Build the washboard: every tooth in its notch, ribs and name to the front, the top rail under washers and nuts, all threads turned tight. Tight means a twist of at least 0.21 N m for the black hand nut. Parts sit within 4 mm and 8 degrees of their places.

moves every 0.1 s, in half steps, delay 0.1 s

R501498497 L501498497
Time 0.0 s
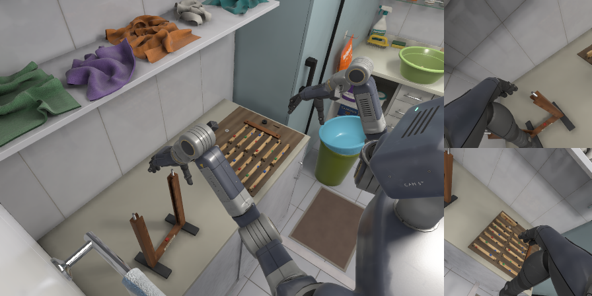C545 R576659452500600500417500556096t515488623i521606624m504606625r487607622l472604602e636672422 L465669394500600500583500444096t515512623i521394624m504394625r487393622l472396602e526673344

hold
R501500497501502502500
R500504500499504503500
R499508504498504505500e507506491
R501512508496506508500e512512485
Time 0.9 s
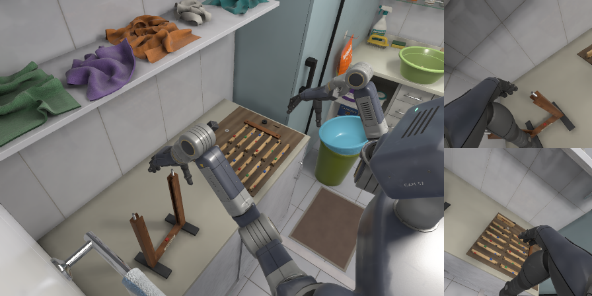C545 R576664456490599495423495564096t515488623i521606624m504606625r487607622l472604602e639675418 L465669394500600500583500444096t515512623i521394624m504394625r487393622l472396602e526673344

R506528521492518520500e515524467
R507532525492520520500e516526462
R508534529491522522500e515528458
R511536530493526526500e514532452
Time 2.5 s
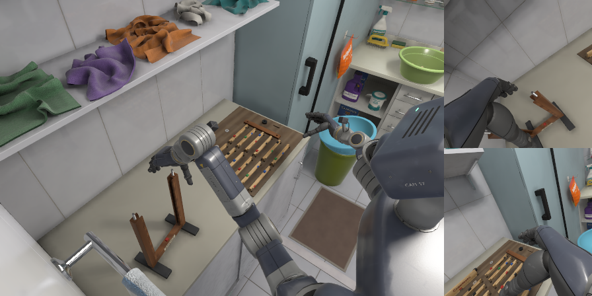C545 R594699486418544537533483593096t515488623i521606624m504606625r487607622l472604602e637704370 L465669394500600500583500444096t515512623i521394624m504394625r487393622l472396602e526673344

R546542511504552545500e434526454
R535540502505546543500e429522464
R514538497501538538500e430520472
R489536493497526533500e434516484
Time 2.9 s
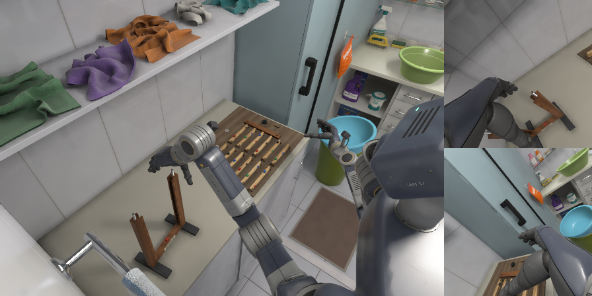C545 R603708490427516567568498574096t515488623i521606624m504606625r487607622l472604602e623710359 L465669394500600500583500444096t515512623i521394624m504394625r487393622l472396602e526673344

R461532493494510530500e437512491
R438526493490496525500e442508500
R421520495489486521500e447506507
R411512496487480517500e454506513
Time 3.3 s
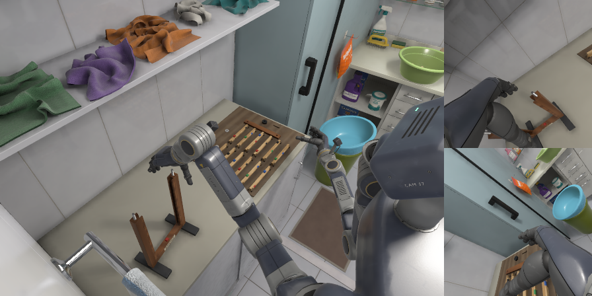C545 R593714489429504570570518569096t515488623i521606624m504606625r487607622l472604602e610712357 L465669394500600500583500444096t515512623i521394624m504394625r487393622l472396602e526673344

R409502497487478516500e457504518
R415494499488478513500
R423484505489478510500
R426480508489478506500e473502536
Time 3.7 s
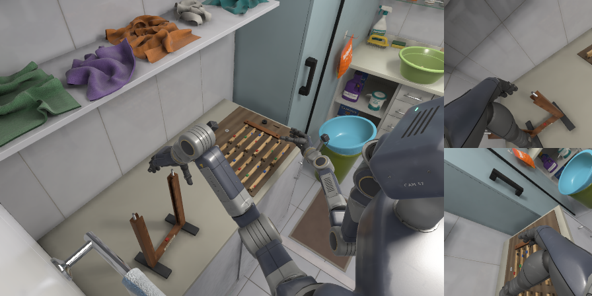C545 R573714489418502558555532577096t515488623i521606624m504606625r487607622l472604602e601713360 L465669394500600500583500444096t515512623i521394624m504394625r487393622l472396602e526673344

R438476510491480503500e483500540
R451472512492480501500e488500543
R460472513492482496500e493498545
R471474513491484493500e500496547
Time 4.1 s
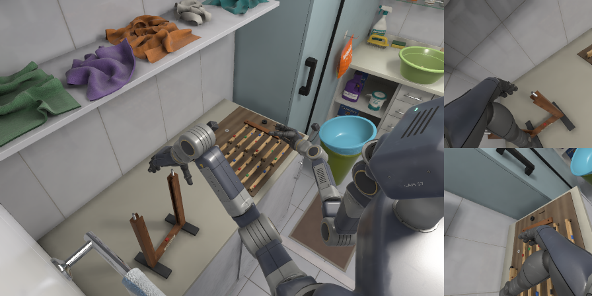C545 R560709492410503544542539582096t515488623i521606624m504606625r487607622l472604602e596713369 L465669394500600500583500444096t515512623i521394624m504394625r487393622l472396602e526673344

R481476513492486490500e507494549
R488480515495488485500e513494548
R488482515497486480500e519492551
R487480516502482476500e524488555
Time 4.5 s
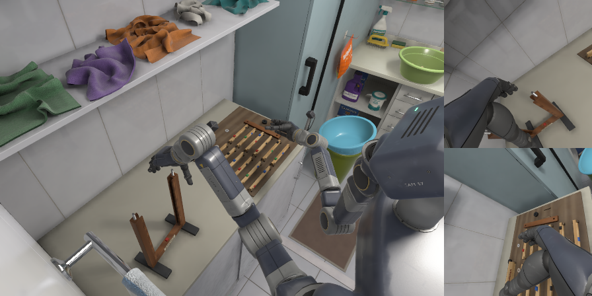C545 R555705495407515534537539584096t515488623i521606624m504606625r487607622l472604602e598712378 L465669394500600500583500444096t515512623i521394624m504394625r487393622l472396602e526673344

R487480516509478471500e531484555
R484484514513474465500e534480558
R481486513518470462500e538478558
R485490512522466460500e542474557
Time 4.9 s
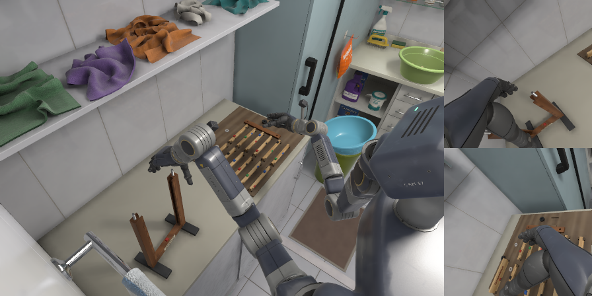C545 R552703499408535519529525592096t515488623i521606624m504606625r487607622l472604602e604709390 L465669394500600500583500444096t515512623i521394624m504394625r487393622l472396602e526673344

R491498512524462459500e544468556
R500504511525462457500e546464551
R512510509525464457500e547462547
R522516509520466456500e547462542
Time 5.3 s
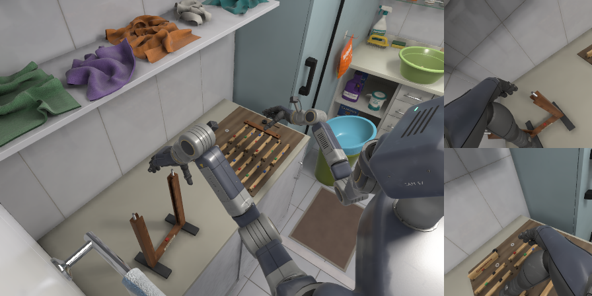C545 R551704501418558505509504599096t515488623i521606624m504606625r487607622l472604602e614702402 L465669394500600500583500444096t515512623i521394624m504394625r487393622l472396602e526673344

R532520507518470457500e548460538
R543524508517472460500e547458530
R554526508514474463500e546458526
R560526506512476464500e544460522
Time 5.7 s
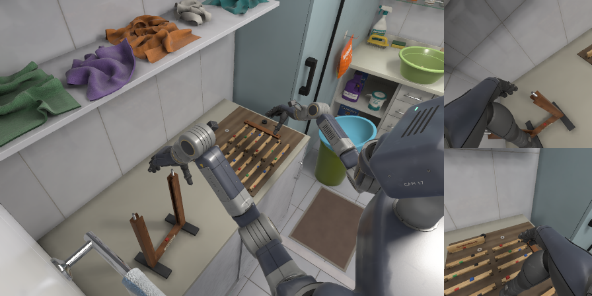C545 R559710503441581498484491598096t515488623i521606624m504606625r487607622l472604602e625694410 L465669394500600500583500444096t515512623i521394624m504394625r487393622l472396602e526673344

R563524504510478464500e540462517
R565524504507480468500e537462514
R567522503506482470500e534464511
R566520501505486473500e531466508
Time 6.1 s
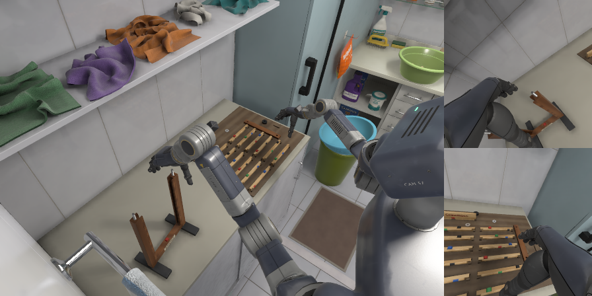C545 R573717505465594496465491593096t515488623i521606624m504606625r487607622l472604602e634686413 L465669394500600500583500444096t515512623i521394624m504394625r487393622l472396602e526673344

R564516500502488476500e528468507
R559514500501488478500e524472506
R552510498501490480500e518476504
R546508498503492484500e516480503
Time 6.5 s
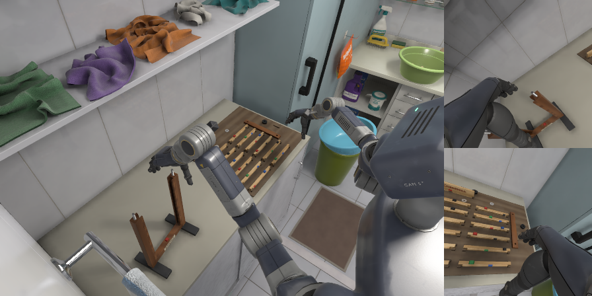C545 R590722506486599496453497588096t515488623i521606624m504606625r487607622l472604602e641679414 L465669394500600500583500444096t515512623i521394624m504394625r487393622l472396602e526673344

R537506497502494489500e513482502
R530504495501496491500e510486503
R522502496500498494500
R511500496499498496500
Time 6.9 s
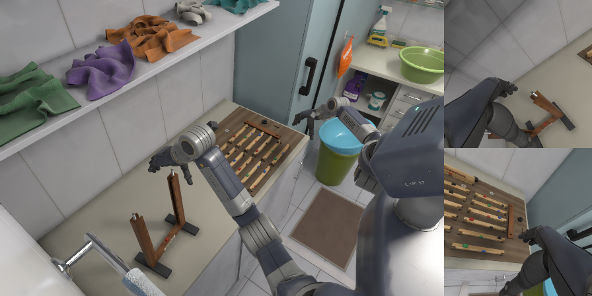C545 R598724506495600496449501586096t515488623i521606624m504606625r487607622l472604602e645675414 L465669394500600500583500444096t515512623i521394624m504394625r487393622l472396602e526673343

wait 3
R501496497
hold
Ri501500500r500492501l500499501
Ri502500500m501500500r500462496l502480507
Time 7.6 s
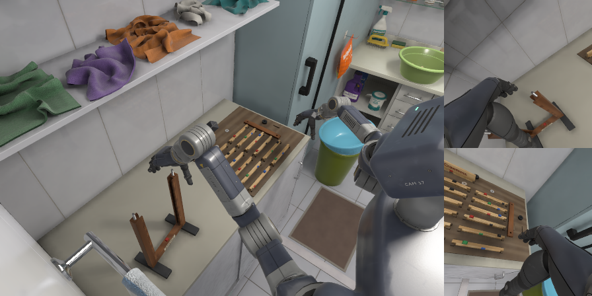C545 R599724506496600495449502586096t515488623i521606624m504606625r487607622l472604602e645675414 L465669394500600500583500444096t515512623i521394624m504394625r487393622l472396602e526673343

Ri502500500m502500500r502437471l505448498
Rm502500500r502447450l507438471
Rr502474451l505459452
Rr501495473l502486464
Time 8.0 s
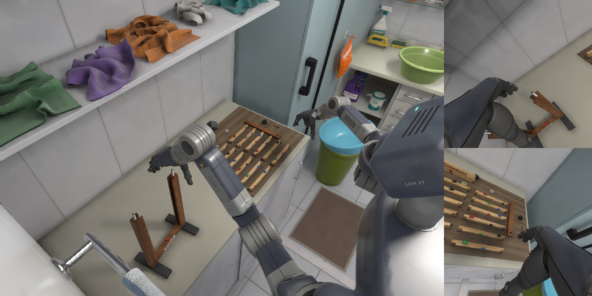C545 R599724506496600495449502586096t515488623i523606624m505606625r488553606l475566607e645675414 L465669394500600500583500444096t515512623i521394624m504394625r487393622l472396602e526673343

Rl500500482
hold
Rr500500498l500501497 L500488489505498502500
L501468474512496504500
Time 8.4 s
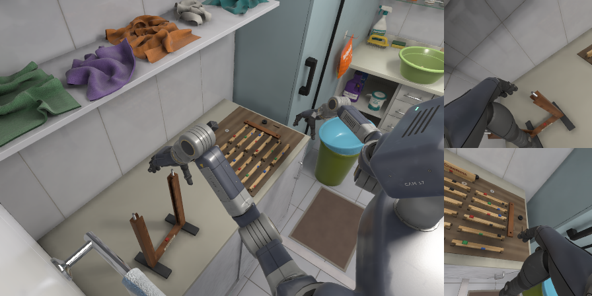C545 R599723506496600495449502586096t515488623i523606624m506606625r490540568l478538562e645675414 L465669394500600500583500444096t515512623i521394624m504394625r487393622l472396602e526673343

Rl501500499 L502446459520494508500
L502430446527492509500
L502422442529492511500
L501422440529490511500
